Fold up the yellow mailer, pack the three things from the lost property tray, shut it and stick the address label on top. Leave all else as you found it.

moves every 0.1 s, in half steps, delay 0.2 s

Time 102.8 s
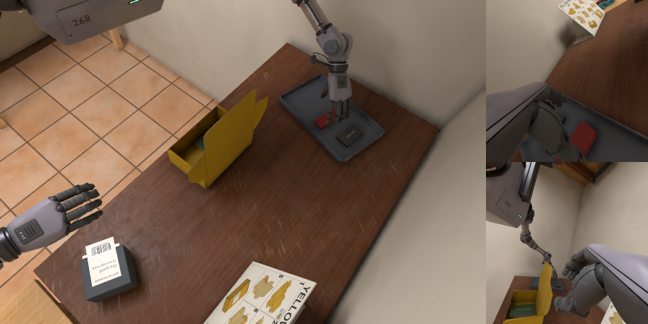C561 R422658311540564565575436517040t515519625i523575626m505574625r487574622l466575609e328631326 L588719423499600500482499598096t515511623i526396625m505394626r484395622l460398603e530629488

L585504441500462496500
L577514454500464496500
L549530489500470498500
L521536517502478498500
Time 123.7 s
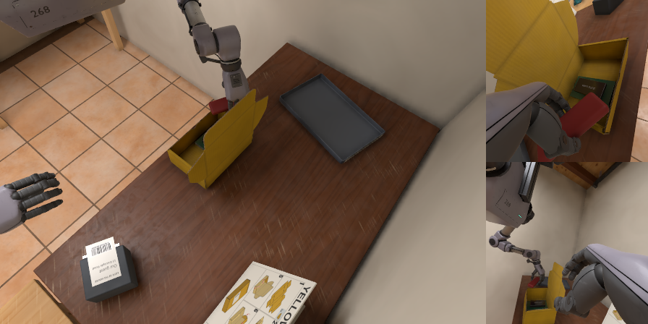C561 R401657316540564565575436517040t515519625i523575626m505574625r487574622l466575609e306631332 L498713420500598520473481594043t515485624i523426626m505428625r487429622l468432609e453647503

L455516415478506501500
L468518426482506501500
L479514443486504501500t500477496i499511498
L492508471
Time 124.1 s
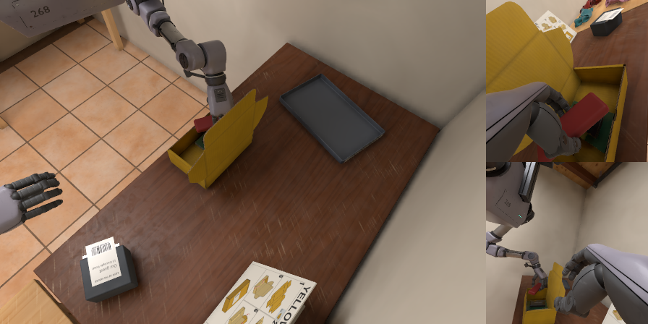C561 R401657316540564565575436517040t515519625i523575626m505574625r487574622l466575609e306632332 L487715402501600504477496597043t515485624i523426626m505428625r487429622l468432609e427658482

hold
hold
hold
L504516494
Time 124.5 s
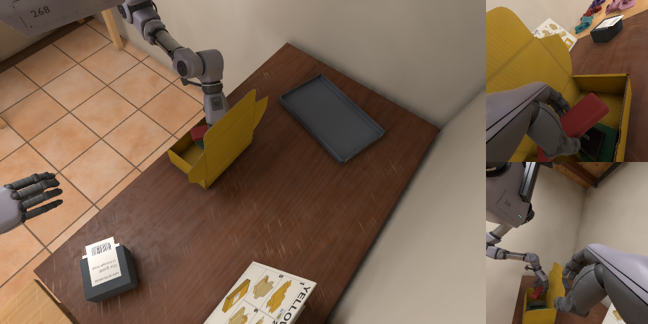C561 R401657316540564565575436517040t515519625i523575626m505574625r487574622l466575609e306631332 L485717396500600500478500598043t514485624i523427626m505428625r487429622l468432609e423660474

L509534490
L506536494
L502534498
L500540500
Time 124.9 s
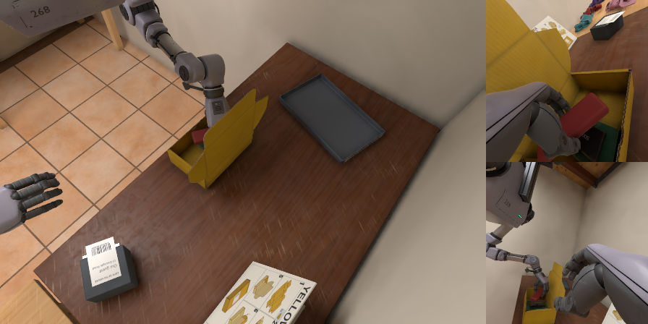C561 R401657316540564565575436517040t515519625i523575626m505574625r487574622l466575609e306631332 L486722395500600500478500597043t514485624i523427626m505428625r487429622l468432609e424661474

L500546500
L500536500
L500524500
L500514500
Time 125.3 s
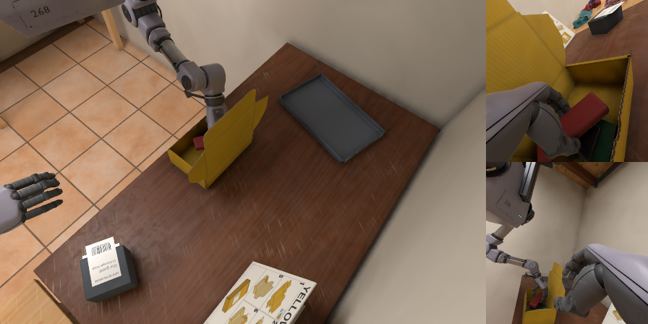C561 R401657316540564565575436517040t515519625i523575626m505574625r487574622l466575609e306631332 L486731395500600500478500597043t514485624i523427626m505428625r487429622l468432609e426662473

L500508500
Lt502477496
hold
hold
L500500500
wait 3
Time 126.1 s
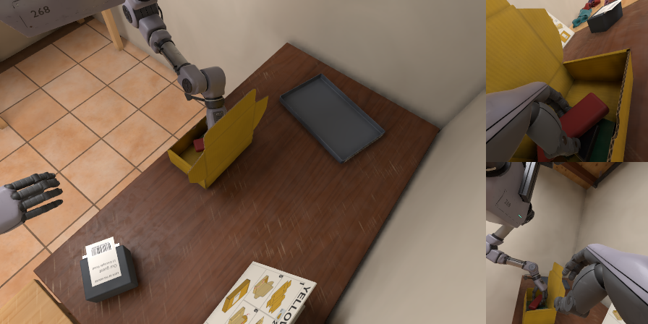C561 R401658316540564565575436517040t515519625i523575626m505574625r487574622l466575609e306632332 L486733395500600500478500597043t514485624i523427626m505428625r487429622l468432609e427662472

L500500500
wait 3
Lt502483498i500507499m500505499r500503499
Lt501495500i500502500m500502500r500501500
Lt500501500i500499500m500499500r500499500
Ll500499500
Lt499500500i500499500m500499500r500498500l500498500
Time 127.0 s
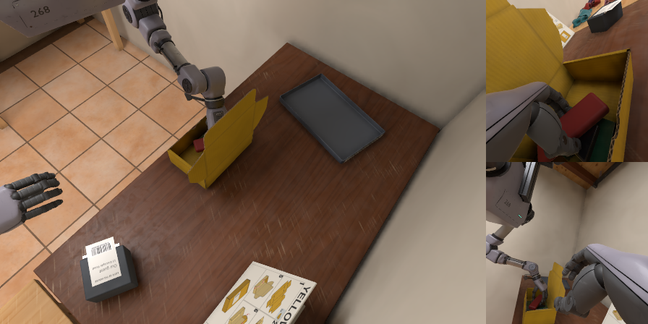C561 R401657316540564565575436517040t515519625i523575626m505574625r487574622l466575609e306631332 L486733395500600500478500597046t514487625i523426626m505427625r487429622l468432609e427662472

Lt499500500i500499500m500499500
Lt500503500i500496500m500496500r500496500l499496500
Lt500506500i501491500m500492500r499492500l498491500
Lt501507500i501488500m500489500r499487499l497486500
Lt501503500i501493500l498490500
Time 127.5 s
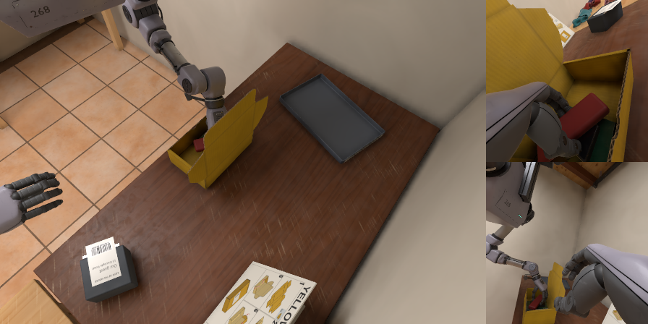C561 R401657316540564565575436517040t515519625i523575626m505574625r487574622l466575609e306631332 L486733395500600500478500597050t514489625i523423626m505424625r487426622l467429609e427662472

Lt501500500
Lt500498500r500499500l499496500
L500494500
L500468500t500499500
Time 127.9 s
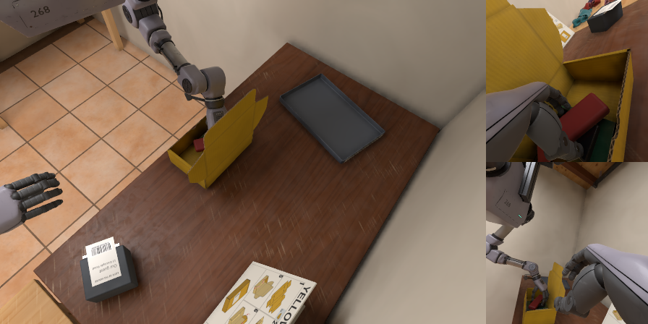C561 R401657316540564565575436517040t515519625i523575626m505574625r487574622l466575609e306631332 L486733395500600500478500597063t515493625i524414626m505415625r486414621l464417610e427662472

L500440502
L496418504498502504500
L492410506495504510500
L488424507489510517500
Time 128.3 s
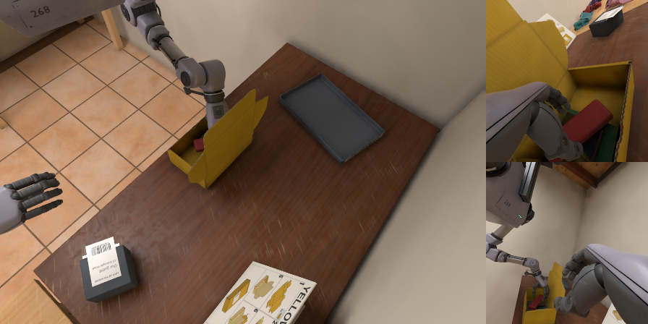C561 R401657316540564565575436517040t515519625i523575626m505574625r487574622l466575609e306631332 L486723395500600500478500598062t515492625i524414626m505415625r486415622l464414610e426661473

L484442507485514525500
L483452511484516529500
L481454509482518531500
L479456509482518531500
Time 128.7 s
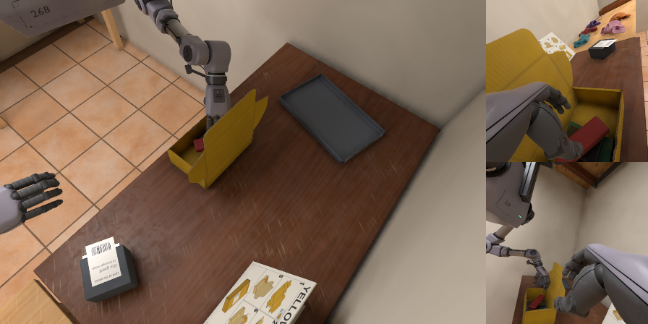C561 R401657316540564566575436517040t515519625i523575626m505574625r487574622l466575609e306631332 L483708396486599492485506599062t515492625i524414626m505415625r486415622l464414610e434659484

L482460507484514529500
L486466505487512525500
L490476505489510519500
L496488504493504512500
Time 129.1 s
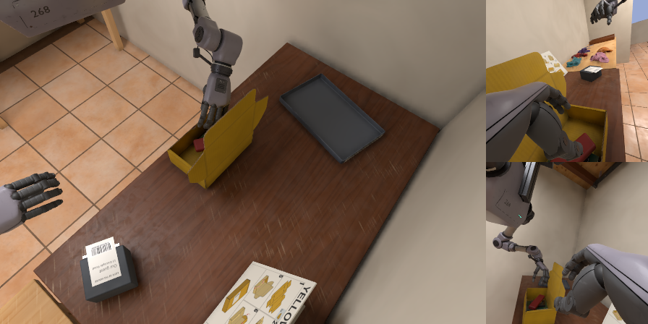C561 R401657316540564565575436517040t515519625i523575626m505574625r487574622l466575609e306631332 L477698398464592483495516599062t515492625i524414626m505415625r486415622l464414610e459648502

hold
hold
B499501502
L500500500 B494508511
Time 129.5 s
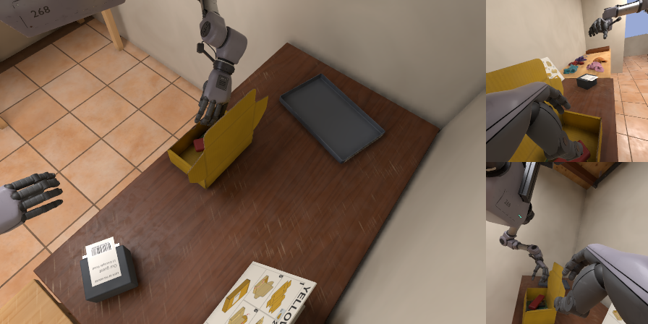C561 R401657316540564565575436517040t515519625i523575626m505574625r487574622l466575609e306631332 L476695398457588481497520598062t515492625i524414626m505415625r486415622l464414610e471642506

B485519526
B476531541
B469539552
B466542557
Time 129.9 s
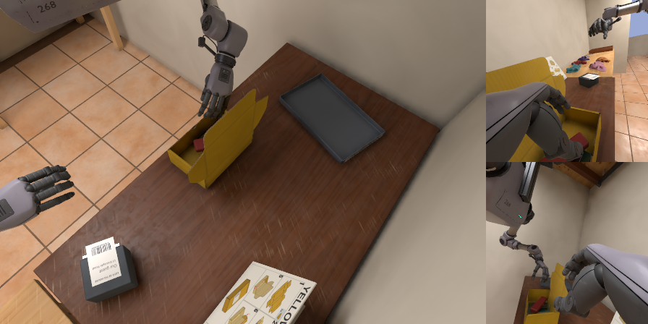C561 R408657322537564567574436521040t515519625i523575626m505574625r487574622l466575609e311631333 L479695408459588479492520598062t515492625i524414626m505415625r486415622l464414610e469642513

B468540555
B473534546
B481524533
B491512516
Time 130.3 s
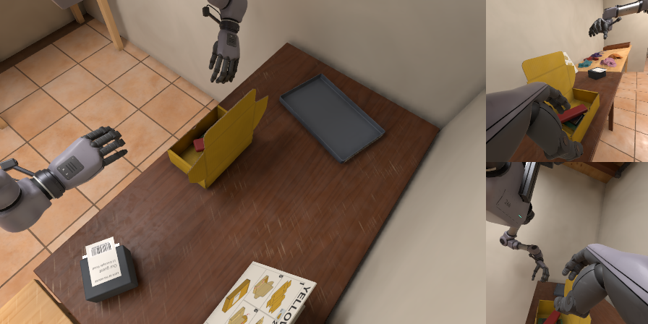C561 R429658348525564573569436533040t515519625i523575626m505574625r487574622l466575609e331632341 L485695444463588472475520595062t515492625i524414626m505415625r486415622l464414610e457641544

hold
hold
hold
hold
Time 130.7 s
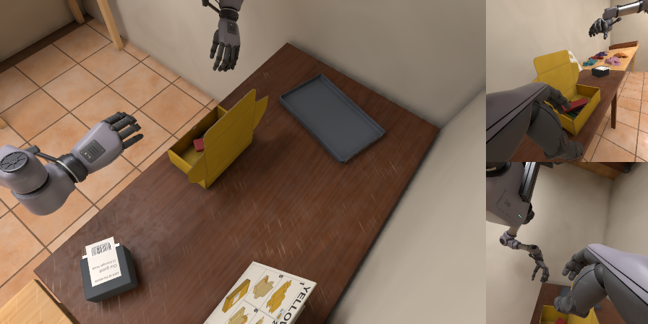C561 R434657354522564574568436536040t515519625i523575626m505574625r487574622l466575609e339632345 L485695453464588470471520594062t515492625i524414626m505415625r486415622l464414610e452641556

hold
hold
R500506500e500506500 L500506500e500506500
R500522500e500522500 L500522500e500522500
R500538500e500538500 L500538500e500538500
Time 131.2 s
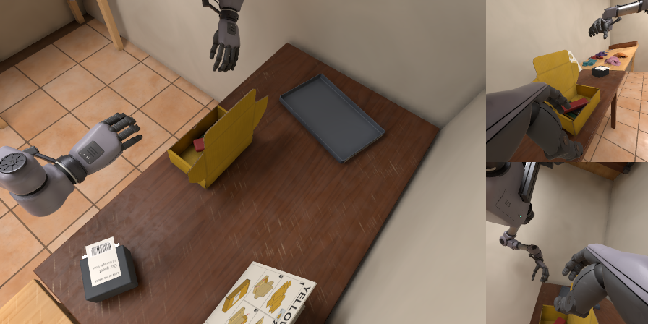C561 R434658354522564574568436536040t515519625i523575626m505574625r487574622l466575609e338631344 L485696453464588470471520594062t515492625i524414626m505415625r486415622l464414610e452642556

R500544500e500544502 L500544500e498544498
R500546500e502546504 L500546500e494546496
R500544500e502544502 L500544500e496542498
R500530500e498530496 L500530500e508532506
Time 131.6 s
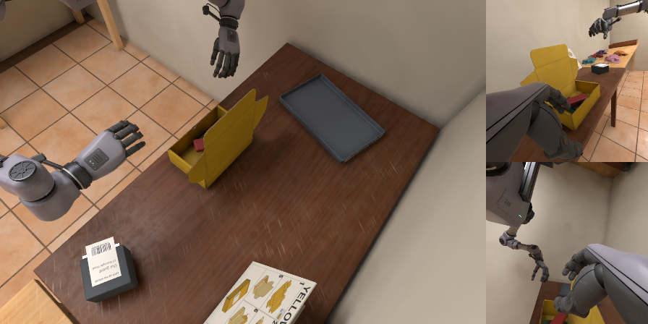C561 R434666354522564574568436536040t515519625i523575626m505574625r487574622l466575609e339639345 L485704453464588470471520594062t515492625i524414626m505415625r486415622l464414610e451649555

Le508516506
hold
hold
hold
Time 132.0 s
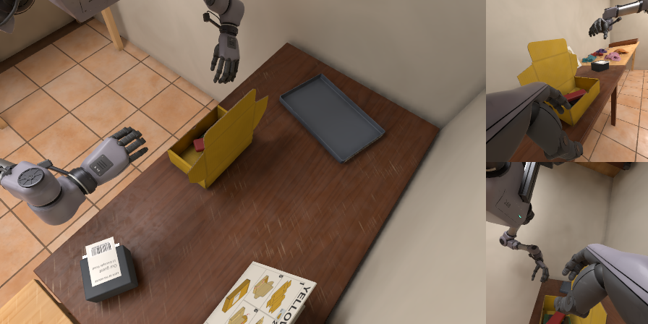C561 R434671354522564574568436536040t515519625i523575626m505574625r487574622l466575609e338646344 L485709453464588470471520594062t515492625i524414626m505415625r486415622l464414610e452656556

hold
R516500495502500502500 L521488485498502506500t500499500m500502500r500502500l500501500
R535498490504502502500 L542472468495506512500t500495500i500504500m500505500r500505500l501504500
R549492485508502502500 L557458453491508514500t500492500i499507500m500509500r501508500l502507500
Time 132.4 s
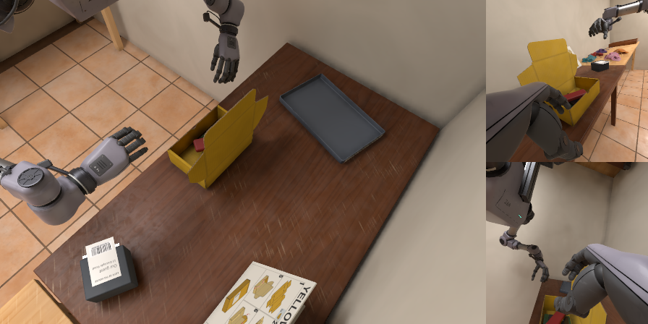C561 R434671354521564574568436536040t515519625i523575626m505574625r487574622l466575609e338645344 L485709453463588470471520594062t515492625i524414626m505415625r486415622l464414610e452656556

R551492481510502505500 L555452445489510515500t500490500i499510500m500505500r500505500l502509500
R553492479510504505500 L553446441485514517500t500496500i500504500m500505500r500505500l501503500
R555492481510506505500 L551444441481516515500t500497500i500505500m500504500r500504500l501503500
R555496485512506507500 L547446443479518515500m500502500l500502500
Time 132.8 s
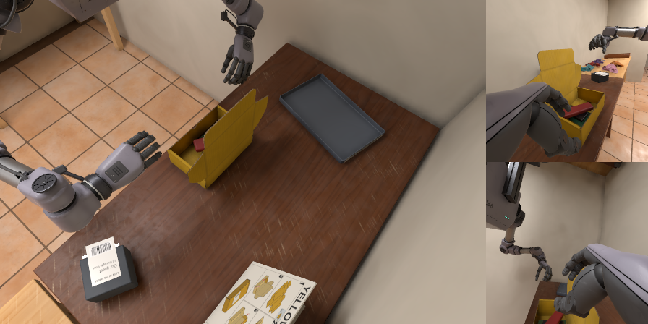C561 R444670351521560577570436530040t515519625i523575626m505574625r487574622l466575609e349656347 L496700442452581467476523594046t515484625i523422626m505422625r486422622l466422610e467661549

R553498487516504507500 L545450444477518515500t501491498i499507499m500503499
R557500491516506507500 L547452447475518515500t500498500i500501500m500501500l500500499
R556502495516506507500 L547454449477518517500l500501500
R554506501516506507500 L547454449479516519500i500498500
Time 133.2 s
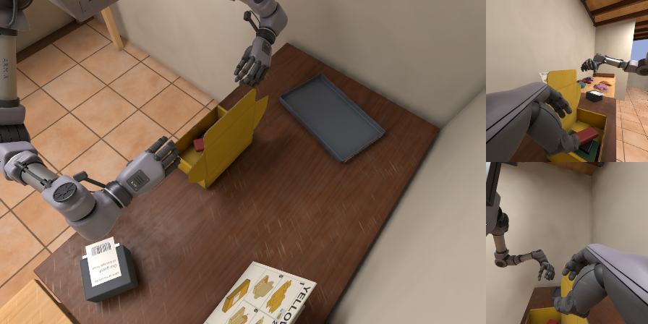C561 R457669348521552583575437521040t515519625i523575626m505574625r487574622l466575609e364664349 L507687429438569463486537592037t515479624i523428625m505425625r487425622l466425610e481668533

R554512505516508509500 L549456447479512521500
R552516509518508509500 L551462447479510523500
R549518511518506507500 L551468445481508525500
R542514508514506507500 L535482446485506521500
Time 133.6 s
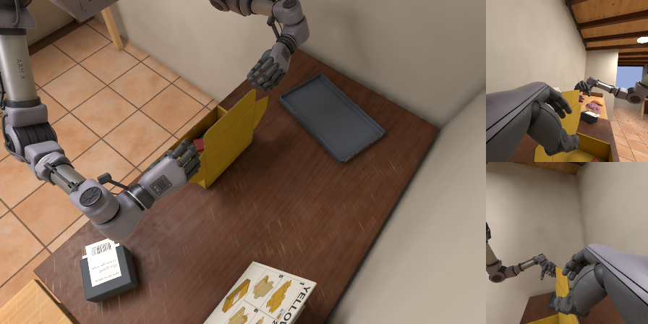C561 R469670348522543588579440509040t515519625i523575626m505574625r487574622l466575609e377669353 L517677418424552460489550586039t515481625i523426625m505426625r487425622l466425610e491673513

R532512506510504507500 L513498453491504518500
R516506503 L499504474495500510500
hold
L500502500
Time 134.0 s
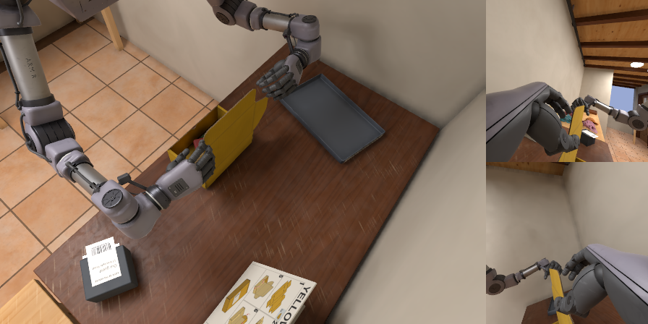C561 R477673350523535591582443501040t515519625i523575626m505574625r487574622l466575609e386672357 L522673407416535459485557581039t515481625i523426625m505426625r487425622l466425610e497673495

R498502500500502500500
hold
hold
hold
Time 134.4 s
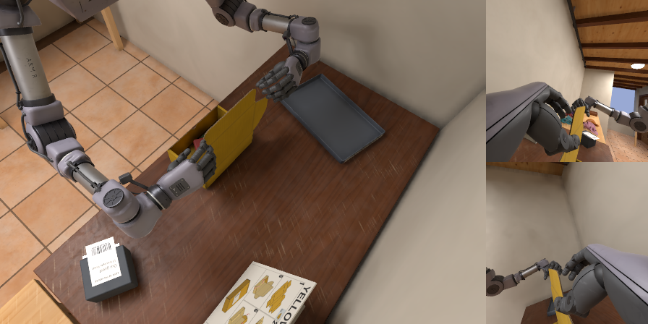C561 R477673350524535591582443501040t515519625i523575626m505574625r487574622l466575609e386673357 L522673406416535459484557581039t515481625i523426625m505426625r487425622l466425610e496673494

hold
hold
R500500498
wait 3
R505498510t500504500i500495500m500497500r500497500l501497500 L491500489t500496500i500503500m500504500r500504500l500502500
R513498521t500506500i499494500m500495500r500495500l501496500 L481500477500502500500t500494500i500505500m500505500r500505500l501503500
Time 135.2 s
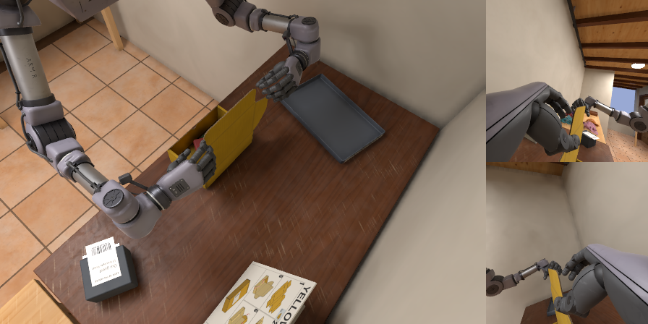C561 R477673350524535591582443500040t515519625i523575626m505574625r487574622l466575609e386673357 L522673406416535459484557581039t515481625i523426625m505426625r487425622l466425610e496673494

R519500525i499493500m500495500l501496500 L477500473m500505500r500505500
R521500525t500505500i499493500m500495500r500495500l501496500 L479498473t500495500i500505500m500505500r500505500l501504500
R519500521t500505500i499493500m500495500r500495500l501495500 L483500479t500495500i500505500m500505500r500505500l501504500
R515500517i499493500m500495500r500495500l501495500 L487500483t500495500i500505500m500505500r500505500l501504500
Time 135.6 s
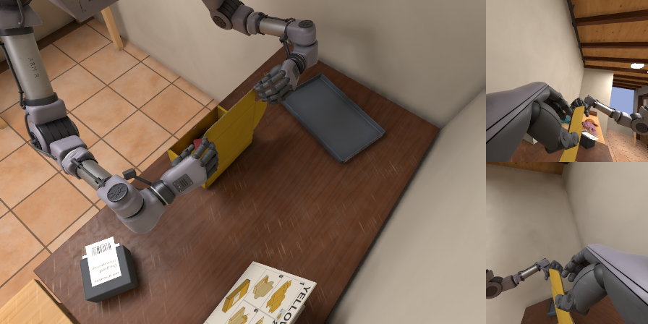C561 R480673354524535591582443501030t515524625i522569626m505570625r487570622l467572609e388674360 L519673402416535459485557581030t515476625i523430625m505430625r487430622l467428610e494675490

R509498511t500505500i499493499m500495500r500495500l501495500 L491500489t500495500i500505500m500505500r500505500l501505500
R504498506t500505500i499493499m500495500r500495500l501495500 Lt500495500i500505500m500505500r500505500l501506500
Rt500500499i500498500m500495500r500495500l501495500 L498500498t500495500i500505500m500505500r500505500l501506500
Rm500495500r500495500l501495500 Lt500500499i500499500m500506500r500505500l501506500
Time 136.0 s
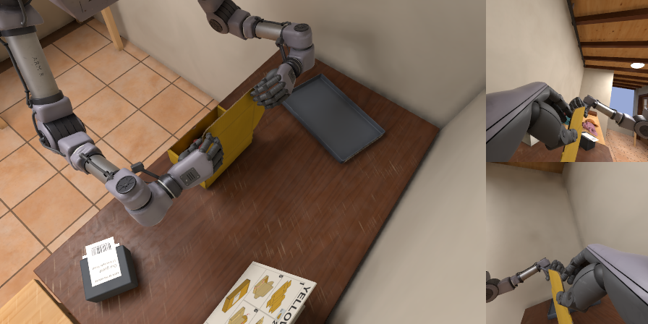C561 R483673357524535591582443501019t515529625i522561626m505564625r488564622l468566609e390676363 L516673398416535459485557581019t515470625i522436625m505436625r488436622l468433610e492676487

Rm500495500r500495500l501495500 Lm500506500r500505500l501507500
Rm500495500r500495500l501494500 L500500500m500506500r500505500l501507499
Rm500495500r500495500l501494500 Lm500506500r500505500l501507499
Rt500500501m500495500r500495500l501494500 Lt500499500i500501500m500501500l500502500
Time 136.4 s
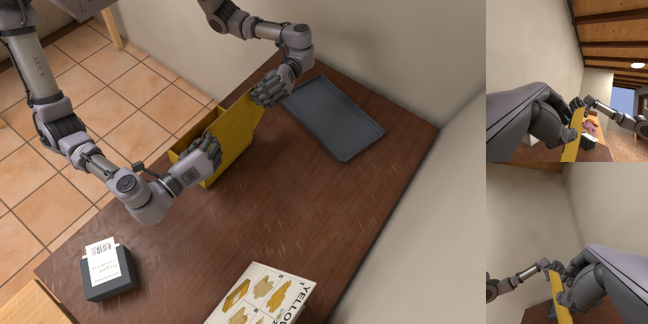C561 R483673358524535591582443500015t515528624i521559626m505558625r488558622l469560610e390676363 L516673398416535459485557581015t515470624i522437625m505443626r488442622l469440610e491676487

R500500502498500496500t500501500i500497499m500500499r500495500 L500500502498500498500t500494499i500504499m500500499
R498500504494500494500t500506499i500495498m500500499 L498500504494500494500l500499500
R494502506491500489500t500507498 L494500506491500489500t500493499i500504499m500501499r500501500l500501500
R492502508489500487500t500507499i500495499m500499500r500499500l500498500 L492498508489500487500i500504499
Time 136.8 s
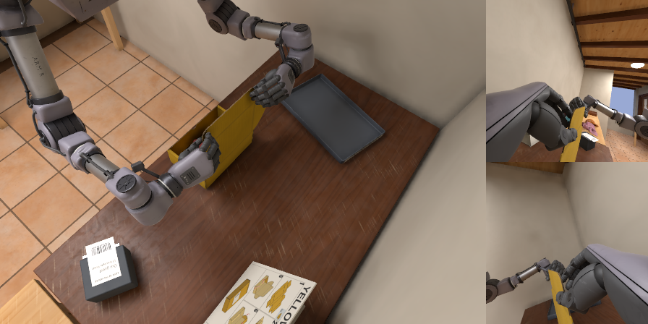C561 R483673358524535590582442501013t515528624i521559626m505553625r489552622l471553610e390676363 L516673398416536459485557581012t515469624i522437625m505447625r489446622l470445609e491676487

R487502509487500483500t500508499i499494499 L489500509487500483500
R485502513483500479500t499509498i499493498m500498499 L485502511483500479500t500493498i500505499m500501500
R487504513479500475500t499509497i499492497 L485504511479500475500t500491497i500506498
R487506511477500473500t499510497i499491497 L487506509477500473500t500490497i499507498m500501499
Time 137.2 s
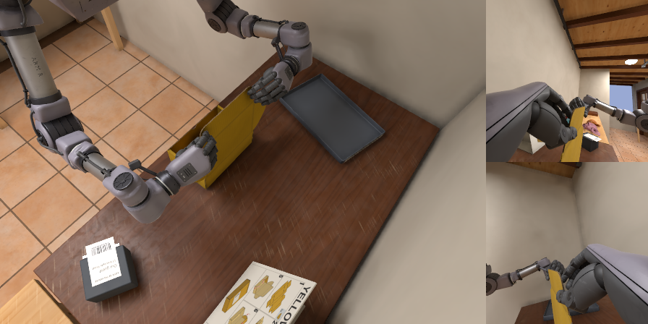C561 R481673359528540587576435505011t516530624i521559626m505553625r489550622l471551610e388676364 L514673400420540456491565575010t516468624i522437625m505448624r489447622l470446609e490677490

R489510511475500473500t499511497i499490497m500499500 L487508509477500473500t499490497i499508498m500501499
R491512512475500473500t498511497i499489496m500499500 L489510509477502473500t499489496i499510497m500502499
R494514508477500473500t497510497 L492512506478502471500t498490497m500501500
R498516504478500471500i499488496 L496514502478500471500i499511497m500501500r500501500l500501500
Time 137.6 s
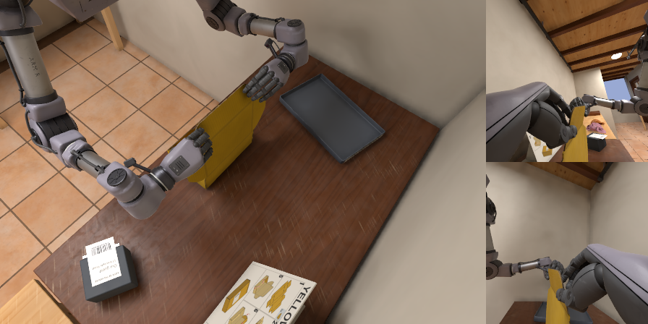C561 R479674361537547580562423517008t518532624i521559626m505552624r489550622l471551610e384677365 L512674402429548448505577564008t517466624i522437625m505449624r489447622l470446609e488678493

R502516502476498471500 L500516500477500473500m500501500
R506518498475498473500 L502518496477502473500
R510520495477500475500t498508498i499487496m500498500r500499500l500499500 L506520492479502473500
R513520491479500477500t498509498r500498500 L509520490481500475500i500507498m500503499
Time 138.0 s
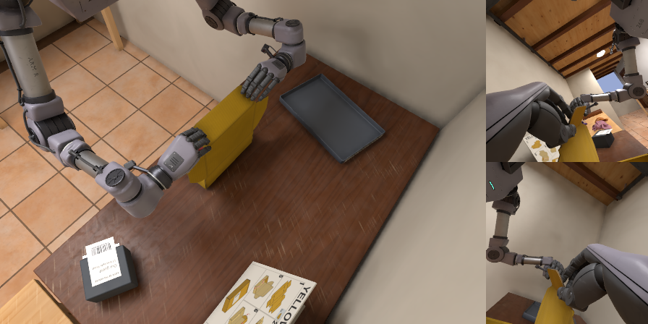C561 R478677362548551571544416531005t517535623i521559626m505551624r489550622l471551610e382677365 L511677402440552439522584549004t516464623i522439625m505449624r489448622l471447609e488678494

R517520489479500479500 L511522489483500477500
R519524485481500479500 L515524485485502479500t499491497i500503499
R521526483481500479500t499510497m500497499r500499500l500499500 L517526483485502479500
R521526485481500479500 L517526483485500479500t500489496i500503499m500503499
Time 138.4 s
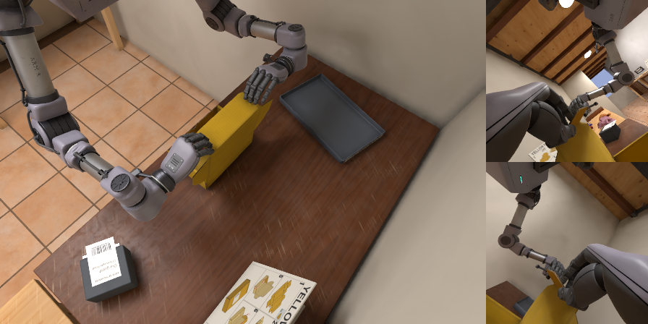C561 R481681360557552563529415544003t516535624i521555626m505550624r489549622l471550610e385677365 L514681400450552431538585536003t516464623i521443624m505448624r489448622l471447609e488678492

R521528485481500479500 L517528483485500479500
R521530485481500481500i500493498m500496498 L517530483485500479500
R523530483483500481500 L519532481485500479500
R523532485485500483500 L517532481487502479500
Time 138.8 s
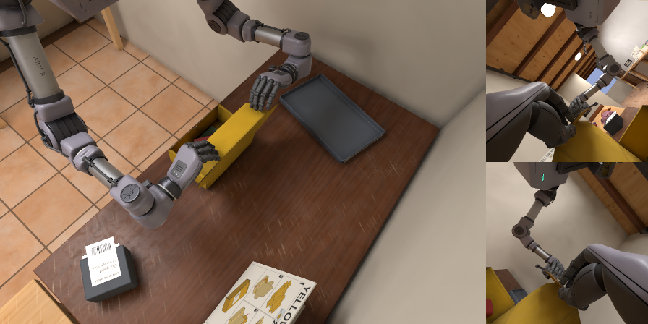C561 R485686356566550556515418555002t515535624i521553625m505551625r489548622l472549610e391676364 L519686397458550424551582526003t516464623i521445624m505447624r489448622l471447609e491676486

R521532487483500483500i500496498m500494497r500497499 L515532483489500481500
R513528491483502485500 L509528488489500483500r500501499
R494512508487502487500 L490512505491500485500
R473496525490500491500 L469494522493500488500
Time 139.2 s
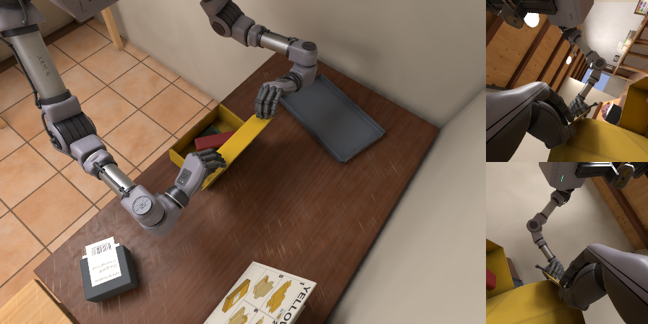C561 R490691352574545550502424565002t514534624i521551625m505552625r489549622l472549610e398674362 L524692392465546418564576516003t514464623i521446623m505446625r489448622l471447609e494674480

R456484538494500496500t502511496i500497499r500498499 L452484535496500492500
R449480543496500498500 L446480541498500496500
R445482547 L442482543
R449486545 L446486543
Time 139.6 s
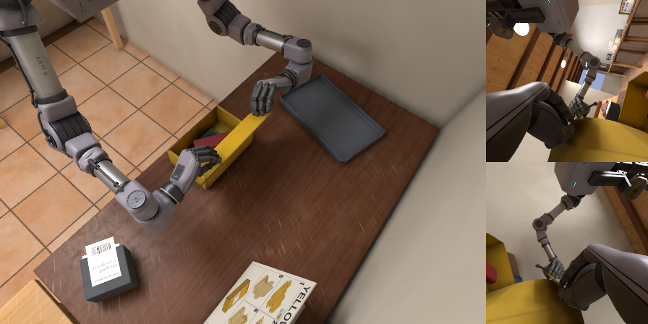C561 R486690355578543546497429571002t514534624i521552624m505552624r489548622l472549610e391677365 L519690396470543415571570511003t514464623i521446623m505445625r489449621l471447609e490677486

R458490538 L454490535
R468494528502500502500 L464492526502500502500
R485496515 L481496511
L494498502
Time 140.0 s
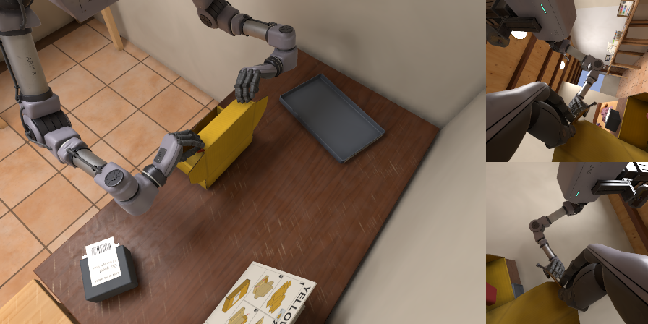C561 R475687365578543546496430572002t515534624i521552625m505550624r489546621l472549610e376679370 L508687405470543415571570511003t515464623i521445624m505446625r489449621l471447609e482680500

hold
hold
R500502500t500509497i500498499m500498499 L500500498t501492498m500502499
Rt500503499i500499500m500499500 L502502500t500497500i500501500m500501500
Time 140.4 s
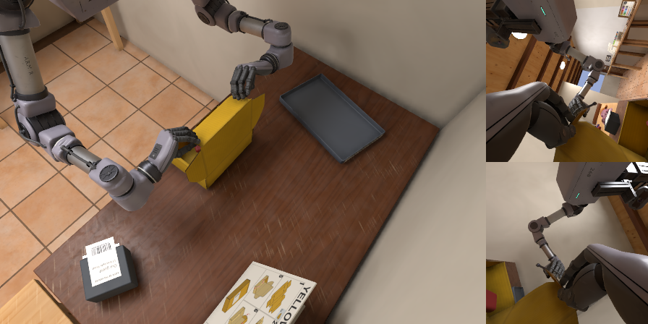C561 R473686366577543546497430571002t515534624i521552625m505549624r489546621l472549610e373679370 L505687407470544415570570511003t515464623i521445624m505447625r489449621l471447609e480680502

R498502498t500499500i500501500m500501500 Lt500501500i500499500m500499500
R494502494r500501500l500501500 L506500504r500499500l500499500
R481498477t500499500i500501500m500501500r500502500l500502500 L519498523t500501500i500499500m500499500r500498500l500498500
R468498460t500499500m500502500 L534498540t500501500i500499500m500498500
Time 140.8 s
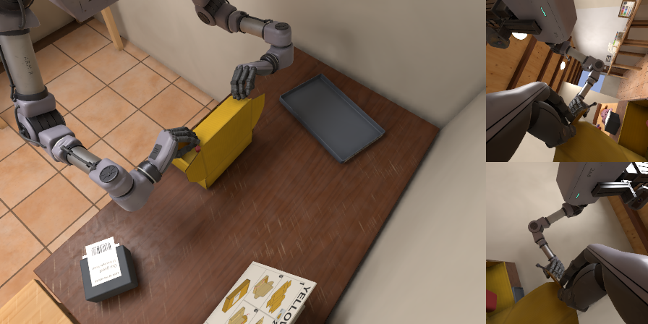C561 R472687366577543546497430571004t515533624i521553625m505550624r489546621l472549610e373679370 L506687407470544415570570511004t515465624i521444624m505447625r489449621l471447609e481680503

R468512456494498492500t500496500i500502499m500503500r500504500l499504500 L536514540492502494500t500503500i500497500m500497500r500496500l499496500
R478530461489498481500t500493500i501509500m500511501r499508500l499506500 L530532528485502485500t500507500i501492500m500491500r499491500l499495500
R484544467485498477500t500490500i501513500m500515501r499513500l497514500 L529544520481502481500t500511500i501488501m500486500r499488500l498490500
R488550471481496475500t500489501i501515501m500515501r498521501l496517500 L529550516479504477500t500513501i501486501m500485500r499486501l497486500
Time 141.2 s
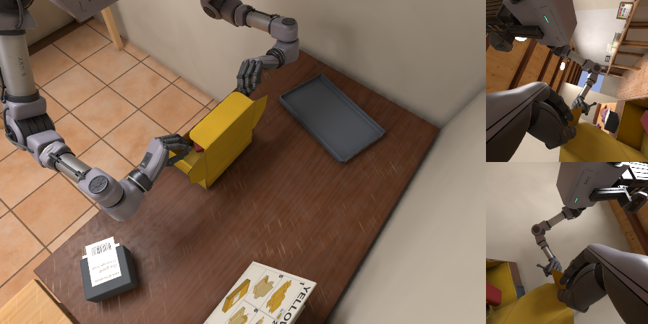C561 R467688359578542546495431572007t515531624i521554625m505552624r489548621l471551610e369676364 L511688414470542414572569509008t515466624i521442624m505445625r489447621l470445609e486677508

R488548467481496473500t500489501i501513501m500515501r499516501l496519500 L533548518479504475500t500513501i501486501m500485500r499484501l496482500
R488540461481498475500t500488500i501512500m500514500r499515500l497515500 L537540518479504477500t500511500i501488500m500488500r499485501l497485500
R492536456481498477500t500492500i501509500m500510500r499512500l498511500 L543532516479504477500t500506500i501493500l498490500
R501532450481498477500t500496500 L547528511479502477500i500498500
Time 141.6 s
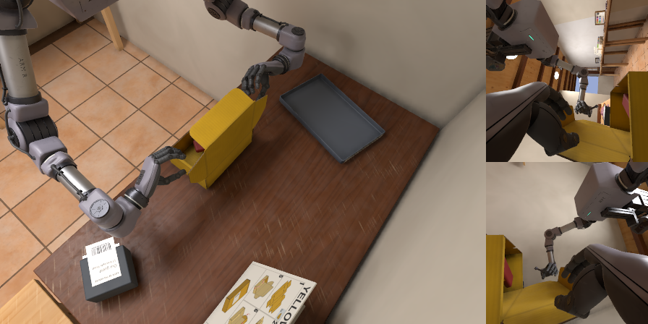C561 R464697351584532543480443580035t515519624i523570625m505569625r487568622l467569610e373675361 L518698418475533409583556497037t515480624i523427625m505428625r487431622l467430610e490676505

R512524459483498479500t499500500 L542524500483502481500
R518518471487498483500t500502500r500501500 L531518492487502485500
R511508487492498492500 L515510491
R504502496 L504504496500500496500
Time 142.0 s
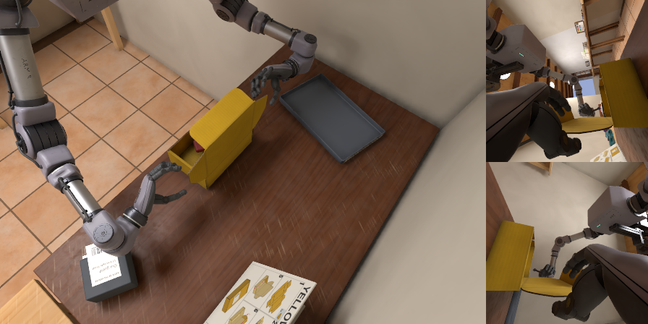C561 R464704342589521541470459586052t515512624i523579625m505579625r486580622l465580610e382672356 L528704420477521405590541487050t515486624i523421625m505421625r486421622l465420610e498672497

Rt500501500
L500500502500500500500
hold
hold
